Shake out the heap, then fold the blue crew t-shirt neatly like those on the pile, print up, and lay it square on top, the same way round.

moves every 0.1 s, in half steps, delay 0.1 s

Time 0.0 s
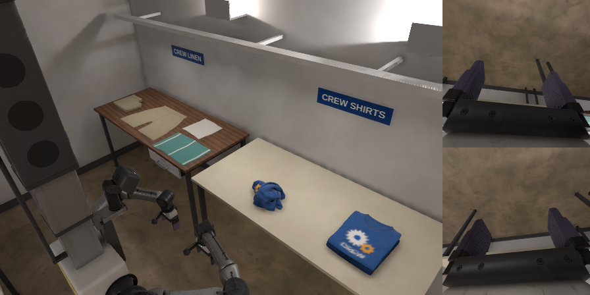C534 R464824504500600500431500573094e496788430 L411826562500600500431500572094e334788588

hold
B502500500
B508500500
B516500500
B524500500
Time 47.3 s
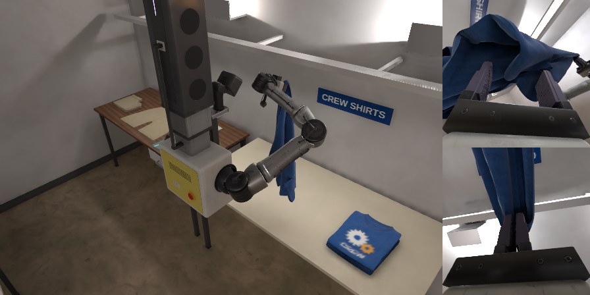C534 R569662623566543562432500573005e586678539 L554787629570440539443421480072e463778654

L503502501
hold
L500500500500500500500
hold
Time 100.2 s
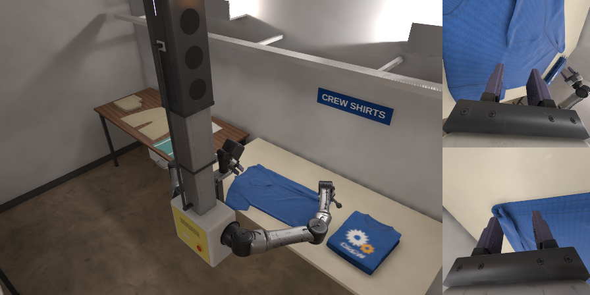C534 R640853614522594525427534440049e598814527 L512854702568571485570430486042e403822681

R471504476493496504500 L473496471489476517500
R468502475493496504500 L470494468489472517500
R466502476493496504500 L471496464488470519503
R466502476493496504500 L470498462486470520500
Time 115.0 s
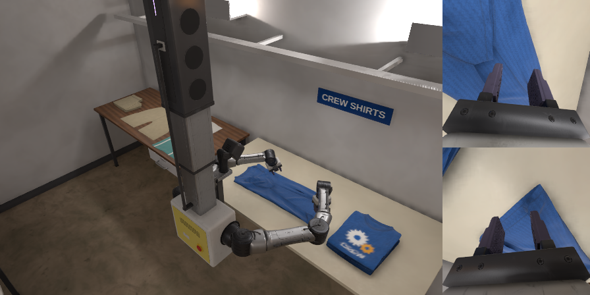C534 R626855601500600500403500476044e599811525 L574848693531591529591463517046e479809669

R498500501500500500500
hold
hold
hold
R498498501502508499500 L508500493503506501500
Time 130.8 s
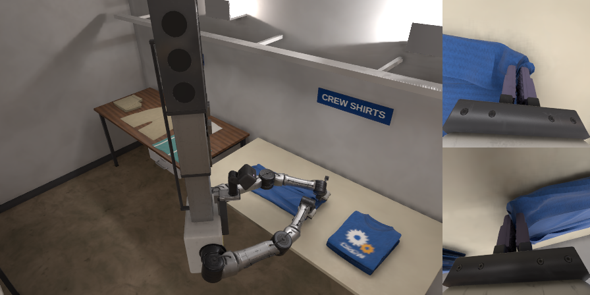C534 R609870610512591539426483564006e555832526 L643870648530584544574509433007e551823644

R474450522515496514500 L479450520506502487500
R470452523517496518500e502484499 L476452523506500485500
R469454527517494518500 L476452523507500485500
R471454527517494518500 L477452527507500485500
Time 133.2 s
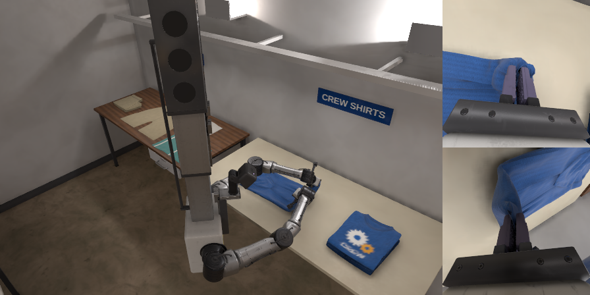C534 R596848622488579560430450551005e556827528 L633848659547571552574500433007e535813665

R516500471500506500500 L526500464500508500500 B500500516
R518502466500506500500 L528500459500508500500 B500500517
R521500463500508500500 L531500454500508500500 B500500519
R522500461500508500500 L533500448500508500500 B500500520
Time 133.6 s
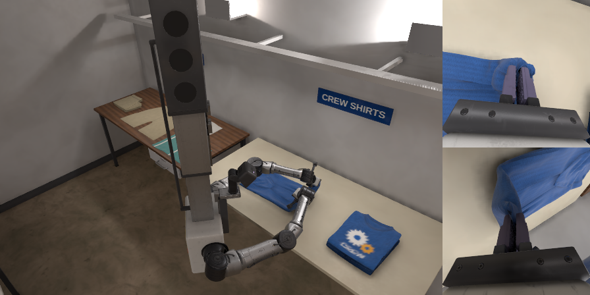C534 R596849622488579560430450551005e560829526 L633848659548571552573500432007e534814663

R522500459500508500500 L534500446500508500500 B500500522
R525500455501508502500 L534500446502508499500 B500500523
R525500455501508502500 L535500443502508499500 B500500523
R525500455500510500500e520504453 L539500440500510500500e531494455 B500500524
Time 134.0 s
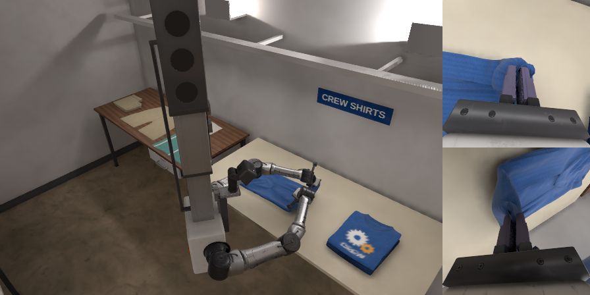C534 R596848622488579560430450551005e564831524 L633848659547571552574500433007e533814660

R526500453500510500500 L539500440500510500500 B500500524
R526498453500510500500 L537498443500510500500 B500500525
R526500453500510500500 L539500440499510498500 B500500525
R525500455500508500500 L539500440500510500500 B500500524
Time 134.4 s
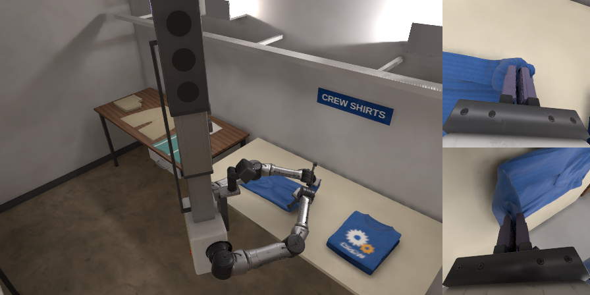C534 R595848622488579560430450551005e570833522 L633848660548571552574500433007e532814656

R525500455501508502500 L537500441500510500500 B500500524
R525500455500510500500 L537498443500510500500 B500500524
R526500457500510500500 L534500446500508500500 B500500523
R522500461500508500500 L533500448500508500500 B500500521
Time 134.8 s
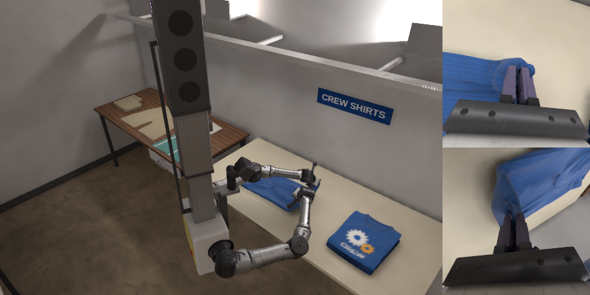C534 R595848622488579560430450551005e574835521 L633848660548571552574500432007e530814651

R522500461500508500500 L532500451500508500500 B500500520
R521500463500508500500 L531500454499508498500 B500500519
R519500468501506502500 L527500457499506498500 B500500517
R516500471501504502500e509500470 L524500464500506500500 B500500515
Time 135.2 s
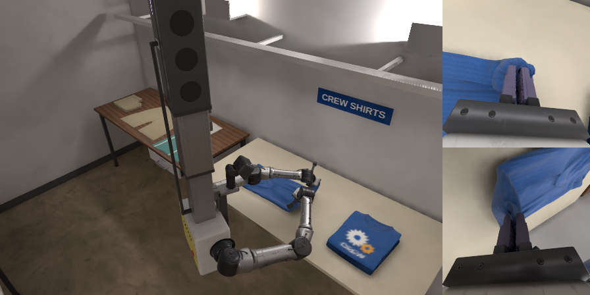C534 R595848622488579560430450551005e578836520 L632848660548571552574500433007e529815646

R514500474500504500500 L521500469500506500500 B500500514
R512498479500504500500 L518500473 B500500512
R511500483500504500500 L515500476500504500500 B500500510
R508500487500504500500 L511500483 B500500507
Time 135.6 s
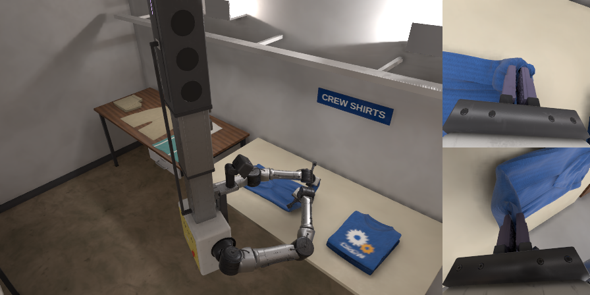C534 R595848623487579560430450551005e580836520 L632848660547571552574500433007e529816642

R505500490 L509500489 B500500505
hold
L501500497
hold
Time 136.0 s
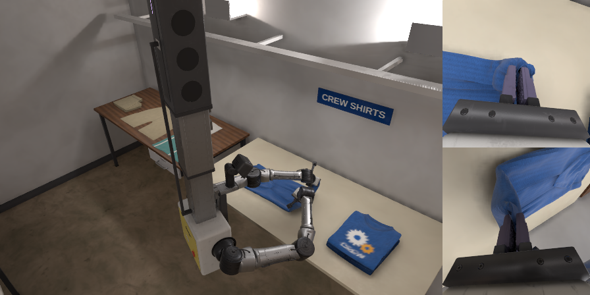C534 R595848623487579560430450551005e581837520 L632848660547571552574500433007e529816640

hold
L500500500
hold
R500498500 L500498500
R492486507 L492486507
R484472516 L484472516499500498500
R473458526 L476456527501500496500
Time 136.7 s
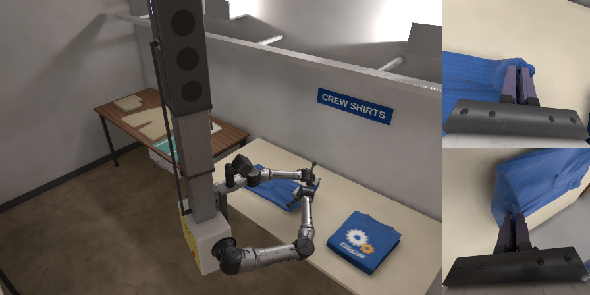C534 R594847623487579560430450551005e581836520 L631846660547571552574500433007e528815641

R467450533 L469448534501500496500
R462444536 L464444538501500496500
R461446539 L462446538501500496500
R457448540 L459448542501500496500
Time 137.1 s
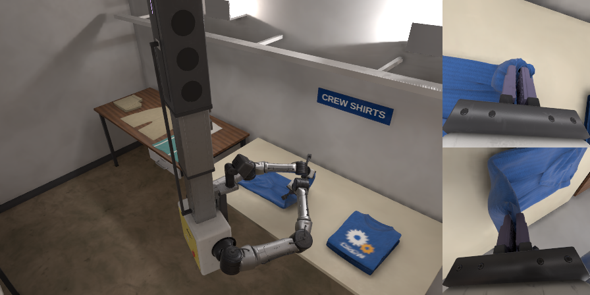C534 R588838629487579560430450551005e580830526 L626837667549569553574498433007e522810652

R454452543 L457452542499500496500
R454456545 L456456545499498496500
R452462546 L456460545501498496500
R452466546 L454466545500498494500
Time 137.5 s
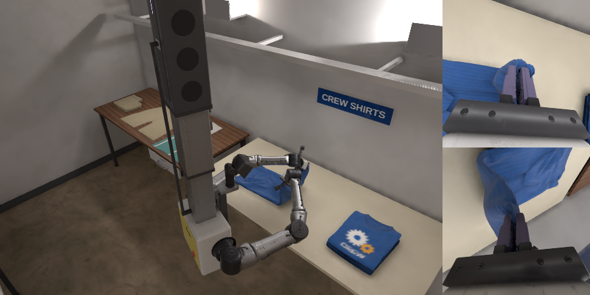C534 R578826639487579560430450551005e576823536 L615826676551568553575495434007e513806662

R450468547 L452470546500498494500e450486545
R449470547 L449472549500498494500e445486544
R447474550 L450472551500498494500e444488540
R447476550e465470546 L448474552500498494500
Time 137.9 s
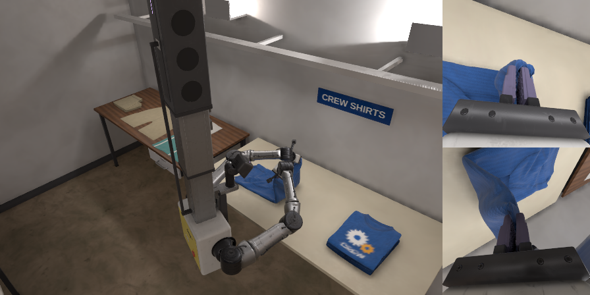C534 R568820648487579560430450551005e571817546 L607820685554565554575492434007e502803672

R446478552e462468543 L447476550500498494500
R447480550 L447482550498498494500
R449486547 L450486547498498494500
R459490540 L459490540
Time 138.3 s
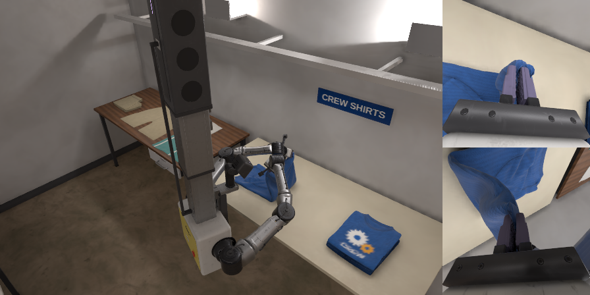C534 R557816659487579560430450551005e563811556 L596815695556563554575489435007e490802680

R470494529 L470494529501500496500
R484496516 L484496516
hold
R500500500502500499500
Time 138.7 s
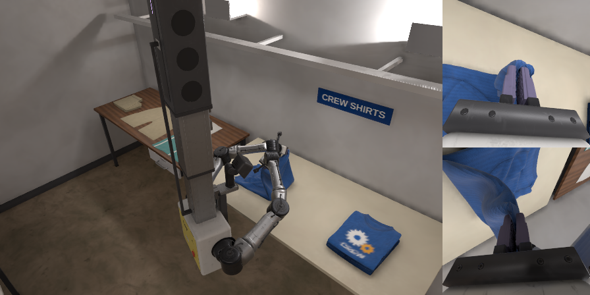C534 R550814665487579560430450551005e556809562 L589813702557561554575486436007e483803684

hold
hold
hold
hold
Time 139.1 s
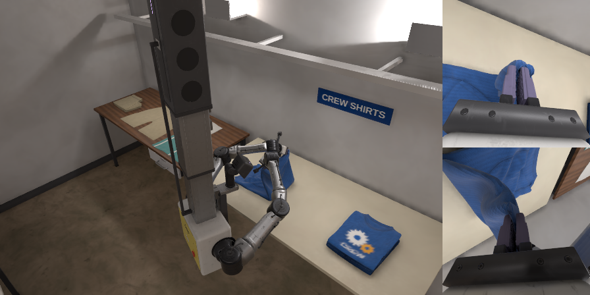C534 R550815665488579561430450551005e556809562 L589813702557561554575486436007e483803684

hold
hold
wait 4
R503500497 L505500496 B500500501
R508500493500502500500 L512500492 B500500504
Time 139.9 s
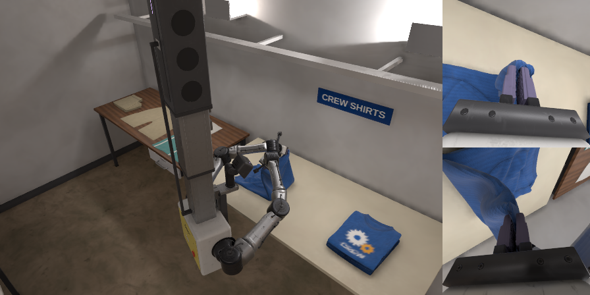C534 R550815665488579560430450550005e556809562 L589813702557561554575486436007e483803684

R515500488500504500500 L520500485500502500500 B500500508
R520498485500506500500 L526500478500506500500 B500500512
R525498481500506500500 L535500471500508500500 B500500515
R530500477500506500500 L538500468500508500500 B500500517
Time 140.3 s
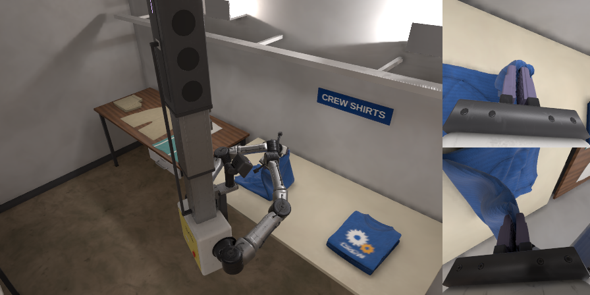C534 R551814665488579560430450551005e558809562 L589813701557562554575487436007e483803683

R535500473500508500500 L544500462500508500500 B500500520
R539500472500510500500 L548500460499508498500 B500500522
R537500472500510500500 L550500460499508498500 B500500522
R536500471501508502500 L549500458500508500500 B500500522
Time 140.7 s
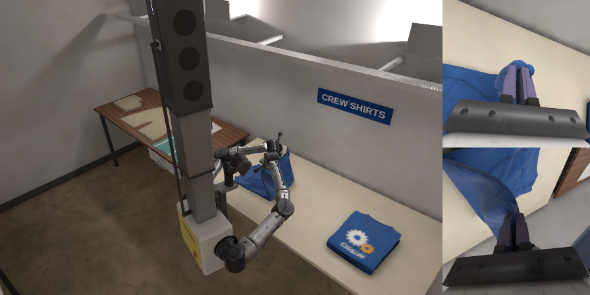C534 R551814665489579560430450551005e562811562 L589813702558561554575486436007e483803680

R538500470501508502500 L551500457500510500500 B500500522
R538500470500508500500 L549500458500510500500 B500500522
R533500474500508500500 L544500462500508500500 B500500520
R528500478500508500500e522498478 L538498468500506500500 B500500518
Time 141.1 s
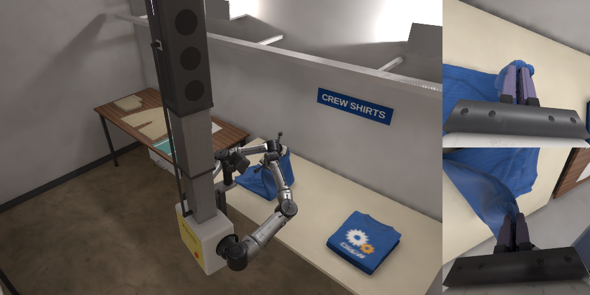C534 R551815665488579561430450551005e567812563 L590814701558562554575486435007e483803677

R525500481500506500500e520496478 L533500474500506500500 B500500515
R522498484500504500500 L528500478 B500500513
R515500488 L518500483500504500500 B500500509
R509500495500502500500 L509500490 B500500505
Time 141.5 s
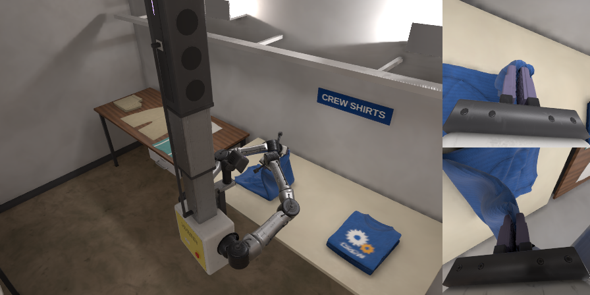C534 R551814665488579560430450551005e570812564 L589814702557562554576486436007e483802674

R504500499
L502500499
hold
hold
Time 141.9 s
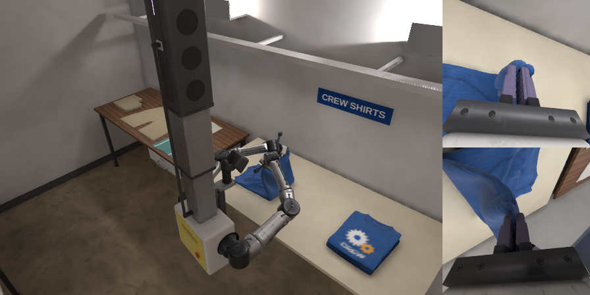C534 R551814665488579560430450551005e571812564 L589814701557562554575486436007e483803673

hold
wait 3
R491504510 L491504510
R479510520 L480510522
R468516530 L468516536498498501500
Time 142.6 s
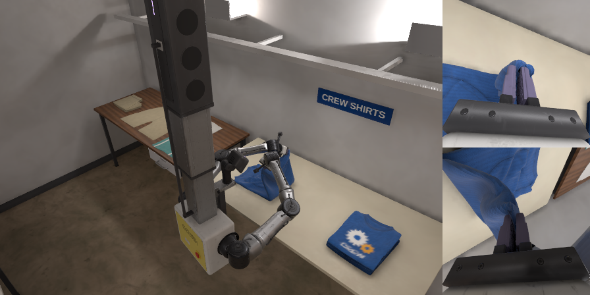C534 R551815665488579560430450551005e570812565 L589814702557562554575486436007e483803674

R459518535 L462520543499496503500
R458520538 L459522546499496503500
R459520540 L458522544
R459520540 L457520547498498501500
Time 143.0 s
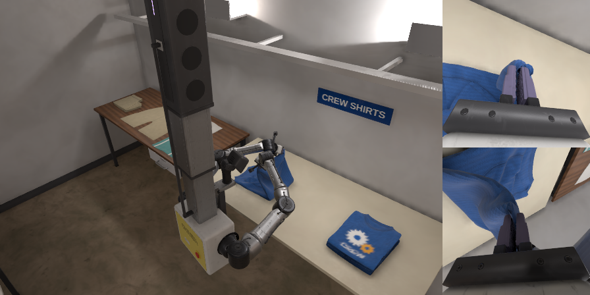C534 R544818671488579560430450551005e564813571 L582817709556563554577487437007e476805678

R458520538 L459520546498496501500
R466516531 L468516536
R477510520 L478512522498498501500
R490504508 L489506512
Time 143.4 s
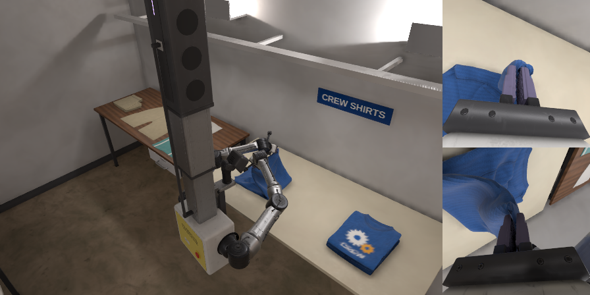C534 R535823680488579560430450551005e556814577 L573822719554564555578487439007e469808682

hold
R500500500
hold
L500498500
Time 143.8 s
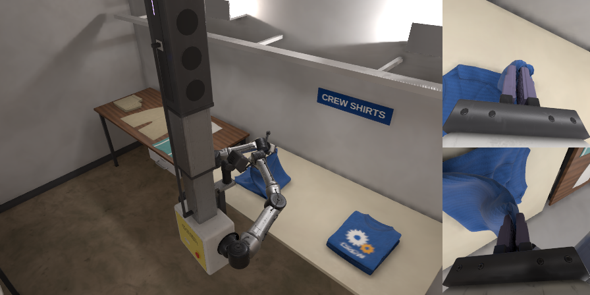C534 R533823681488579560430450551005e555814578 L572823721554564554578486439007e468809682

hold
R502500499 L502500499
R508500497 L509500495500502500500 B500500502
R514500493500502500500 L518500490500504500500 B500500506
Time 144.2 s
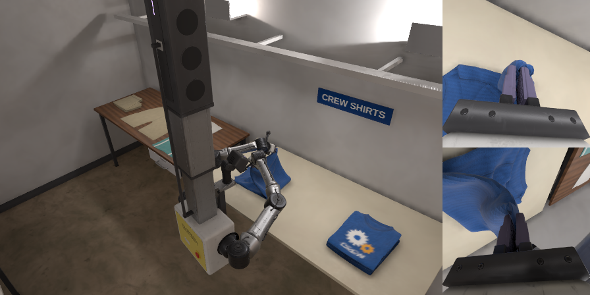C534 R533823681488579560430450551005e555814578 L572822720554564555578486439007e468808682

R521500488500504500500 L528500482500504500500 B500500511
R528500484500506500500 L536500477500506500500 B500500515
R533500480501508502500e530496481 L545500472500506500500 B500500518
R539500478501508502500e533496478 L550500468500508500500 B500500520
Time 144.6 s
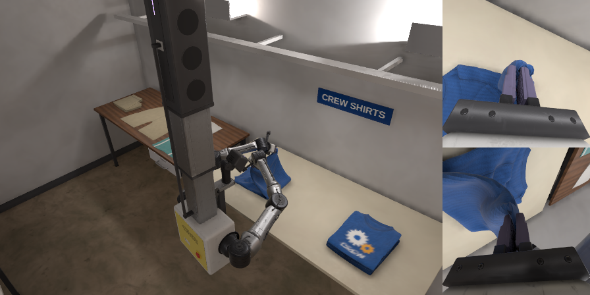C534 R534823681488579560430450551005e557815579 L572822720554565554578487439007e468808681

R541498477500508500500e530504477 L553500465502508499500 B500500521
R541500477500508500500e529504479 L552500465500508500500 B500500521
R537500479500508500500e528504478 L548498467500508500500 B500500520
R533500480500506500500 L543498470500508500500e536494481 B500500518
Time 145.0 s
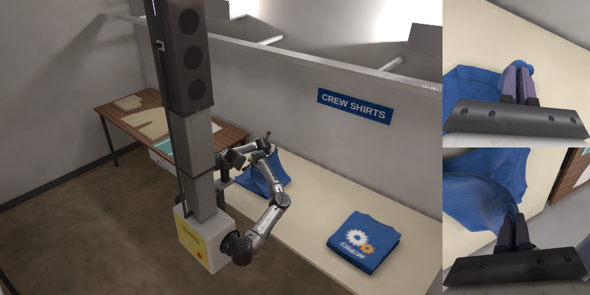C534 R534823681488579561430450551005e561815580 L572822720554565554578487439007e469808677

R528500484500506500500 L536500477500506500500e528494484 B500500515
R521498488 L528498484e521494487 B500500511
R513502494500502500500 L518502490500502500500 B500500507
hold
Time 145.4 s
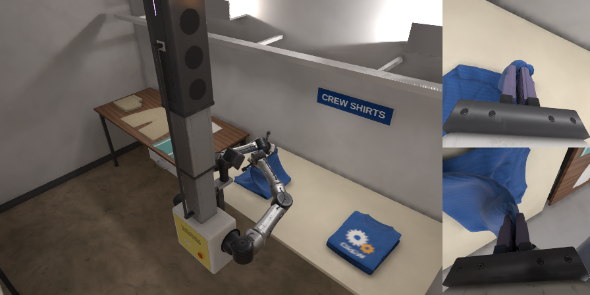C534 R533823681488579560430450551005e564815581 L572822720553565555578487439007e470807674

R502500499
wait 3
R500500500 L500500500
hold
R494506506 L494506506
R484514516501500502500 L484514516497500499500
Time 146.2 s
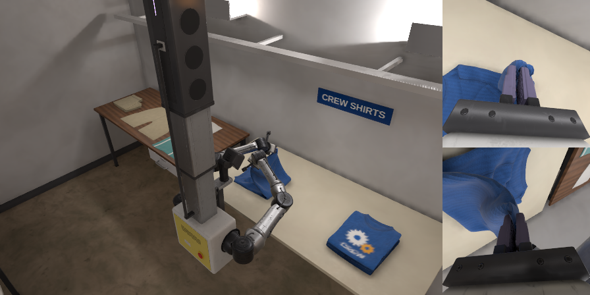C534 R534823681488579560429450551005e565815581 L572822720553565555578487439007e470807674

R471524527504498505500 L472526529494502500500
R465532533504498505500 L464534538492502501500
R462540536504498505500 L461542541492502501500
R462544536504500507500 L462546538492502501500
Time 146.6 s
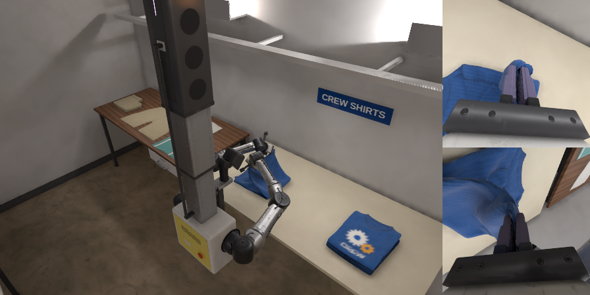C534 R529828686485578561430448549005e560818584 L567827725554567552578485439007e466810676

R463548534504500507500 L462550538492502501500
R465550533504498507500 L466552535492502501500
R468552530504498507500 L467554533492502501500
R470554529503498508500 L471556531492502503500
